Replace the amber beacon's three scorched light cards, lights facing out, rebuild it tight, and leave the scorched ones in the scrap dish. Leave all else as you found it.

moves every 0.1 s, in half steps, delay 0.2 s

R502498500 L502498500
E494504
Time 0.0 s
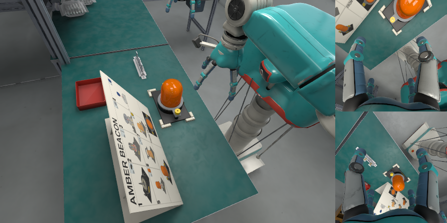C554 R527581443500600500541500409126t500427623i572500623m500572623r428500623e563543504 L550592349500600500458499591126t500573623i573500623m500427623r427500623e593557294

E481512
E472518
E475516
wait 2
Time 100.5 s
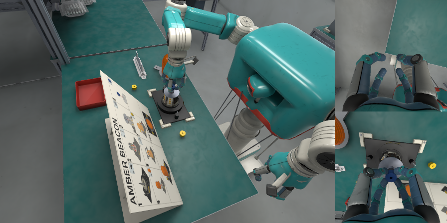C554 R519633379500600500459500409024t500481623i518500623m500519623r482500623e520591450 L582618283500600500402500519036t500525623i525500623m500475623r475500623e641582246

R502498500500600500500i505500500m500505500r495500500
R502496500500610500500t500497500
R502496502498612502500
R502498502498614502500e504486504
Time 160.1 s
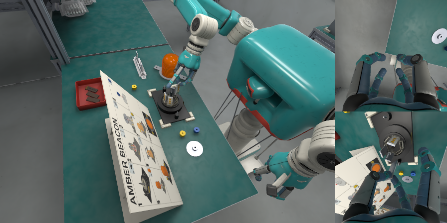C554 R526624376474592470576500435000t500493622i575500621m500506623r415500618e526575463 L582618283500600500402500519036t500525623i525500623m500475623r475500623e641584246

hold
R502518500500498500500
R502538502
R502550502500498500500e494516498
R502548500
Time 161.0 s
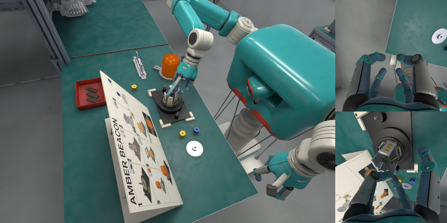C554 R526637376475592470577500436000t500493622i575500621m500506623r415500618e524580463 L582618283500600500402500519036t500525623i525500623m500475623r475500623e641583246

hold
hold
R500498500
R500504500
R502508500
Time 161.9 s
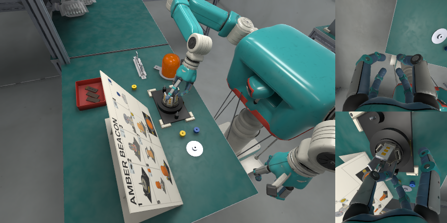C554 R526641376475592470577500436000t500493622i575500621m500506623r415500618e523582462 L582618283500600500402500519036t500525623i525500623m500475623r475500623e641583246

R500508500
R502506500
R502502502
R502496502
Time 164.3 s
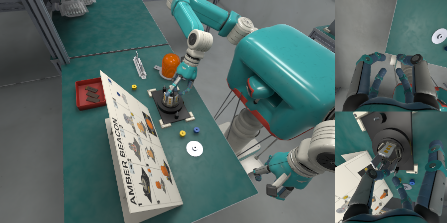C554 R525633378476592470579500438011t500488623i593500611m500512623r406500611e525579467 L582618283500600500402500519036t500525623i525500623m500475623r475500623e641583246

R441444592504466498500
R435466600504468498500
R430482607504470498500
R430492607502470498500e544510566
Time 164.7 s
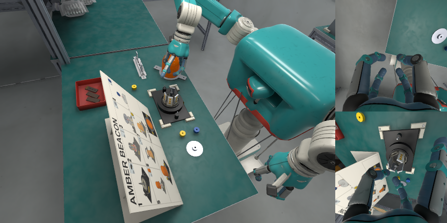C554 R514620394483593468590501456011t500488623i596500609m500512623r404500608e534578485 L582618283500600500402500519036t500525623i525500623m500475623r475500623e641583246

R430498609500470498500e542506555
R432498606500472500500
R430496607502472500500
R430496607500472500500
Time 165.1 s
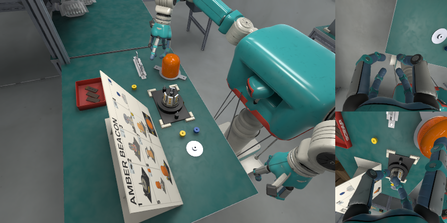C554 R499619418492594466597500476011t500488623i596500609m500512623r404500608e543580497 L582618283500600500402500519036t500525623i525500623m500475623r475500623e641583246

R430498607500472500500
R430500605500472500500
R435510596498470500500
R443528584496468500500
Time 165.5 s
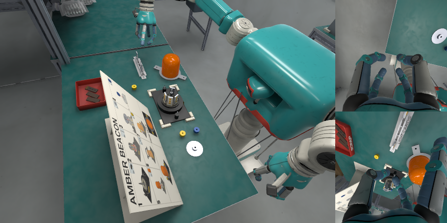C554 R484619441499594465600499496011t500488623i596500609m500512623r404500608e543583498 L582618283500600500402500519036t500525623i525500623m500475623r475500623e641583246

R458552563496466502500
R473572539496466502500
R489570518496472500500
R496554506498480500500
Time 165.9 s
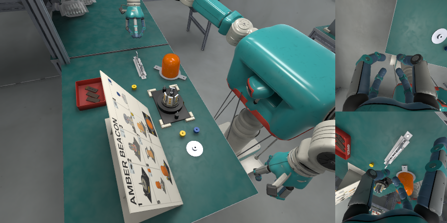C554 R473627457508593463598499520011t500488623i596500609m500512623r404500608e538588495 L582618283500600500402500519036t500525623i525500623m500475623r475500623e641583246

R500528502
R502508500
R502498500500500502500
hold
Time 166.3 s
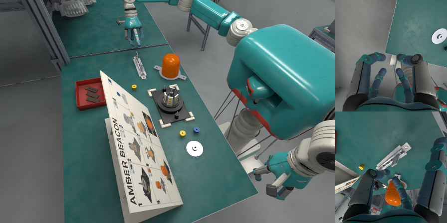C554 R472638458513592463595499532011t500488623i596500609m500512623r404500608e536591494 L582618283500600500402500519036t500525623i525500623m500475623r475500623e641583246

hold
hold
hold
R500516500e500502500
R500534500e498506500
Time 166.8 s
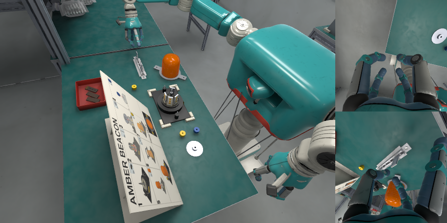C554 R472638458512592463595500532011t500488623i596500609m500512623r404500608e537591494 L582618283500600500402500519036t500525623i525500623m500475623r475500623e641583246

R502540500e498510502
R502534500e498512502
R502526500e496508500
R500520500
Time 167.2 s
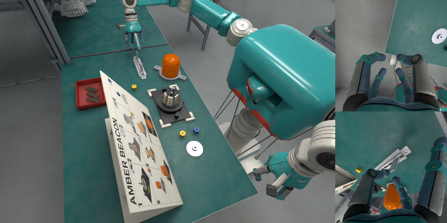C554 R472645458512592463595500532011t500488623i596500609m500512623r404500608e536593494 L582618283500600500402500519036t500525623i525500623m500475623r475500623e641583246

R500510502
R502502502
hold
hold
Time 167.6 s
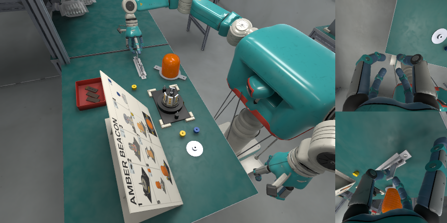C554 R472649458512592463595500532011t500488623i596500609m500512623r404500608e536594494 L582618283500600500402500519036t500525623i525500623m500475623r475500623e641583246

Rt500503500m500496500
Rt500504500
Rm500495500
Rt500504500m500495500
Rt500504501m500495500
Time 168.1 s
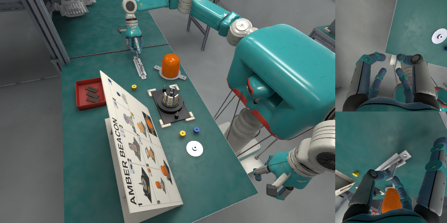C554 R472649458512592463595500532006t500490623i596500609m500510623r404500608e536594494 L582618283500600500402500519036t500525623i525500623m500475623r475500623e641583246

Rt500500499m500498499
Rt500504497i498500501m500492495r502500502
Rt500508494i496500504m500486490r505500504
R502496500t500511493i495500504m500484489r505500504
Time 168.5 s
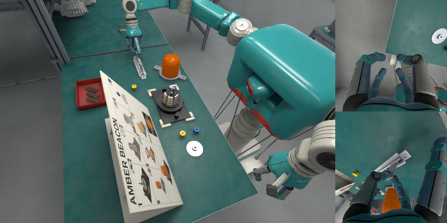C554 R472649458512592463595500532003t500492623i596500609m500508624r404500608e536594494 L582618283500600500402500519036t500525623i525500623m500475623r475500623e641583246

R502484500i495500504m500486491r505500504
R500466502i495500504r505500504
R502446502i495500504r505500504
R502430502i494500504r506500504
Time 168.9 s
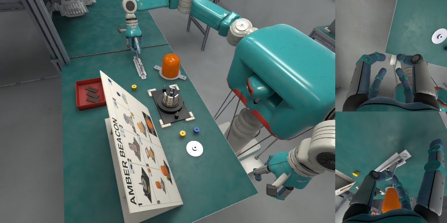C554 R472647458512592463595500532000t500493622i591500613m500506622r409500613e536593494 L582618283500600500402500519036t500525623i525500623m500475623r475500623e641583246

R502406500i494500504r506500504
R504390496i495500503r506500504
R515400483i495500503r506500503
R527420467
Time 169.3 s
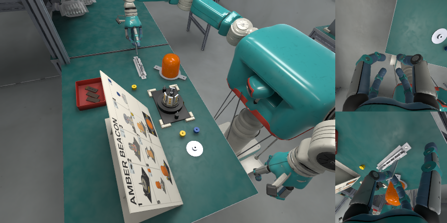C554 R472630458512592463595500532000t500493622i584500618m500506622r416500617e536588493 L582618283500600500402500519036t500525623i525500623m500475623r475500623e641583246

R544448442
R559472420500498500500i497500501r504500502
R571488405
R575494399
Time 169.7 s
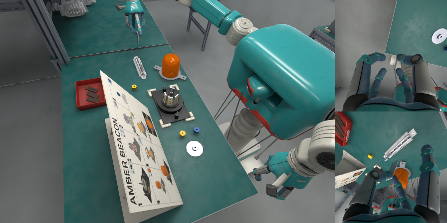C554 R479616448512592463595500532000t500493622i581500620m500506622r421500620e539583494 L582618283500600500402500519036t500525623i525500623m500475623r475500623e641583246

R577496399i497500501r502500501e502490498
R577498399e496490490
R575498399e487490480
R575498399e481492473
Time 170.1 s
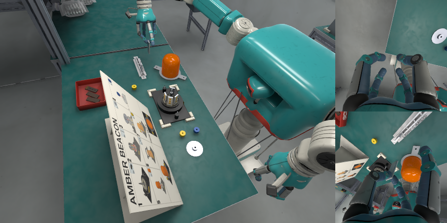C554 R495615427512592463595500532000t500493622i577500621m500506622r424500622e539582494 L582618283501600500402501519036t500525623i525500623m500475623r475500623e641583246

R575498399e475494463
R575498399e470492453
R573496401e468492445
R569500408e470490441
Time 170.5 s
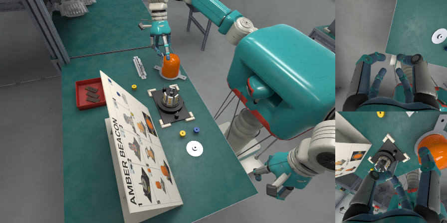C554 R510615404512592463595500532000t500493622i576500621m500506622r424500622e534580486 L582618283500600500402500519036t500525623i525500623m500475623r475500623e641583246

R555512426
R540526449500498500500
R523536471
R510536488
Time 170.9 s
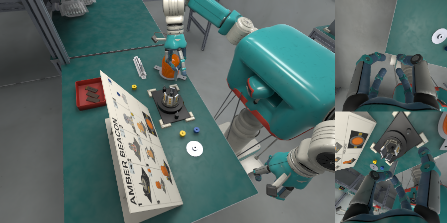C554 R523617386513592463594500533000t500493622i576500621m500506622r424500622e529579475 L582618283500600500402500519036t500525623i525500623m500475623r475500623e641583246

R504522498
R500506502
hold
hold
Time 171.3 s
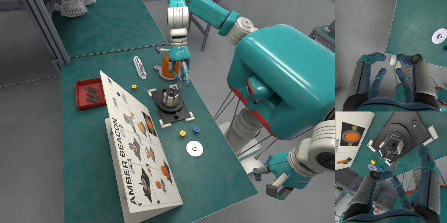C554 R526624383513592463594500533000t500493622i576500621m500506622r424500622e528581474 L582618283500600500402500519036t500525623i525500623m500475623r475500623e641583246

hold
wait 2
R502512500
R500528500498500500500
R500538500
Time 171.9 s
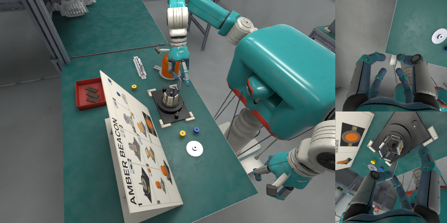C554 R525625383513592463594500533000t500493622i576500621m500506622r424500622e527581475 L582618283500600500402500519036t500525623i525500623m500475623r475500623e641583246

R500540500
R502538500
R500534500
R502526500
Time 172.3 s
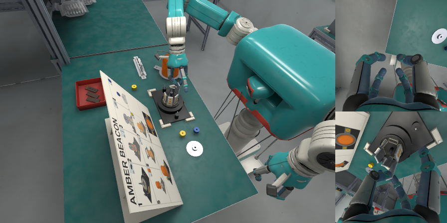C554 R525634383513592462594500533000t500493622i576500621m500506622r424500622e527585475 L582618283500600500402500519036t500525623i525500623m500475623r475500623e641583246

R502520500
hold
hold
hold
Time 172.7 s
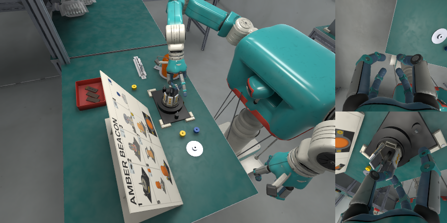C554 R525638383513592463594500533000t500493622i576500621m500506622r424500622e526587475 L582618283500600500402500519036t500525623i525500623m500475623r475500623e641583246

R502500500
R500504500
R500508502
R502510502
R502510502
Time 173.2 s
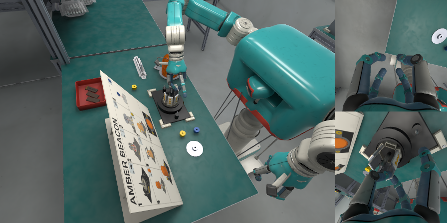C554 R525640383513592463594500533000t500493622i576500621m500506622r424500622e526588475 L582618283500600500402500519036t500525623i525500623m500475623r475500623e641583246

R502508500
R502508500t500511494m500487493
R502508500
R500506502
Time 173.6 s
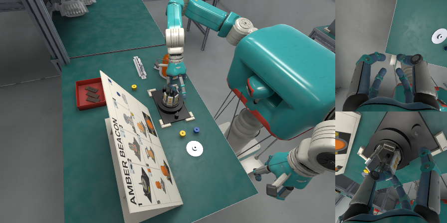C554 R525642383513592462594500533000t500493622i576500621m500506622r424500622e526589475 L582618283500600500402500519036t500525623i525500623m500475623r475500623e641583246

R502496502
hold
Rt500510494m500485491
hold
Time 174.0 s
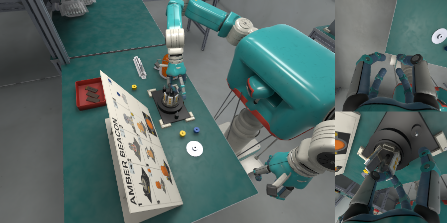C554 R525642383513592462594500533000t500493622i576500621m500507623r424500622e526589475 L582618283500600500402500519036t500525623i525500623m500475623r475500623e641583246

R500498500
hold
Rt500505497m500492496
Rt500501500m500500501
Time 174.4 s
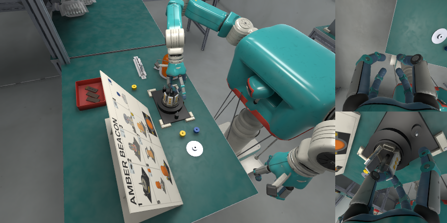C554 R525642383513592462594500533000t500493622i576500621m500507623r424500622e526589475 L582618283500600500402500519036t500525623i525500623m500475623r475500623e641583246

Rt500499500m500502500
Rt500497500m500503500
Rt500496499m500503499
hold
Rt500499500i507500497m500503500r493500497
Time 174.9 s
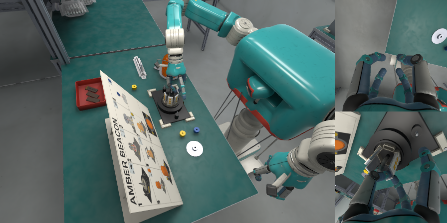C554 R525642383513592463594500533005t500491622i576500621m500509623r424500622e526589475 L582618283500600500402500519036t500525623i525500623m500475623r475500623e641583246

Rt500499501i511500494r488500494
R502484500i512500493r488500493
R502464500t500499501i511500493r492500494
R498450504500494504500i509500493
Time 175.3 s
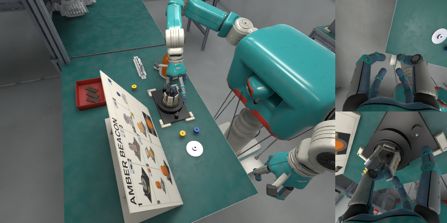C554 R525642383513592463594500533010t500488622i583500618m500512623r416500618e526589475 L582618283500600500402500519036t500525623i525500623m500475623r475500623e641583246

R494450508500482510500i508500494r490500492
R489460516505464516500
R481474523509444524500
R471486531511428530500i501500499r497500497
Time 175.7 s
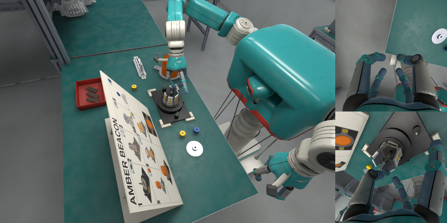C554 R524633384512593464591505542011t500488623i594500610m500512623r410500614e527585475 L582618283500600500402500519036t500525623i525500623m500475623r475500623e641583246

R463490541511418530500r499500499
R456490550513414528500
R448494556517414525500r499500499e504494506
R444496560517412521500i502500498
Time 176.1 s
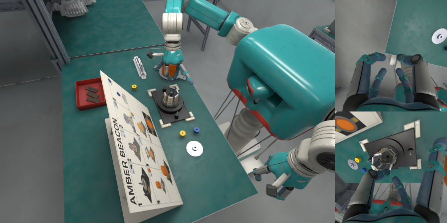C554 R517630392508597477553515583011t500488623i595500610m500512623r405500609e527585475 L582618283500600500402500519036t500525623i525500623m500475623r475500623e641583246

R442496564519412517500
R442496566518410513500
R442496564520410511500
R442498564522410507500
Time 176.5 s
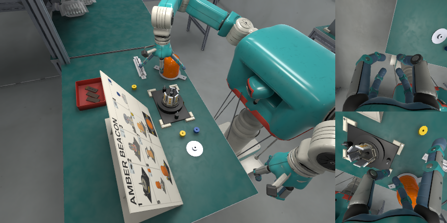C554 R504630406503600494490506599011t500488623i595500610m500512623r404500609e527585477 L582618283500600500402500519036t500525623i525500623m500475623r475500623e641583246

R442498562524410503500
R444498562524410499500e500500500
R446500558526410497500e500496498
R456504550526412493500
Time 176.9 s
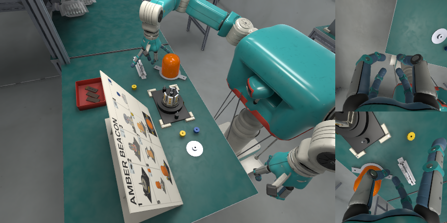C554 R491630420497599510431491572011t500488623i595500610m500512623r404500608e527586478 L582618283500600500402500519036t500525623i525500623m500475623r475500623e641583246

R467514535528412489500
R481520523530416487500
R490524510527422485500
R498522502523436485500
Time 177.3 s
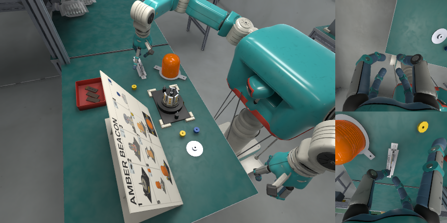C554 R482633430492596526401488513011t500488623i595500610m500512623r404500608e526587476 L582618283500600500402500519036t500525623i525500623m500475623r475500623e641583246

R502518500518456487500
R502508500510474494500
R502502500504488498500
hold
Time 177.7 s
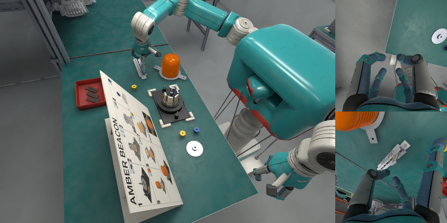C554 R482637431488592537404499471011t500488623i595500610m500512623r404500608e525588474 L582618283500600500402500519036t500525623i525500623m500475623r475500623e641583246

hold
hold
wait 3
R504516500
R506534498
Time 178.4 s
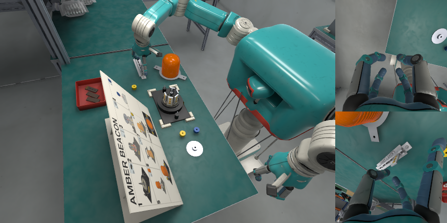C554 R482638431487592537405500468011t500488623i595500610m500512623r404500608e525588473 L582618283500600500402500519036t500525623i525500623m500475623r475500623e641583246

R504540498
R504534498
R504526500
R502520502
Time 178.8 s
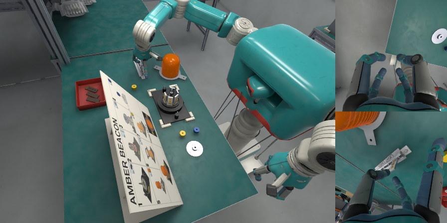C554 R482645430488592537405500468011t500488623i595500610m500512623r404500608e524592473 L582618283500600500402500519036t500525623i525500623m500475623r475500623e641583246

R500510502
hold
R502496500
hold
